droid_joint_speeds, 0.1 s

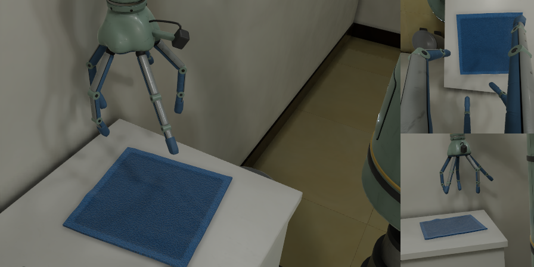R joints -15 20 -11 16 12 18 -16, 512 249 922, 0 -1 -100, 73 68 -1, 126, tips 0 -74 192, 137 -44 167, 39 54 192, -39 54 192, -136 -44 167. Torso joints 237. Camera 90 770 1399, 38 -69 -62, -86 -51 3

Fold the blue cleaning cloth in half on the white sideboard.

[-0.05, 0.10, -0.05, -0.12, -0.10, 0.04, 0.84, 0.41, 0.000, 0.026, 0.000, 0.000, 0.000, 0.000, -0.021, -0.028, 0.000, 0.021, -0.028, 0.000, 0.000, 0.000, 0.000, 0.000]
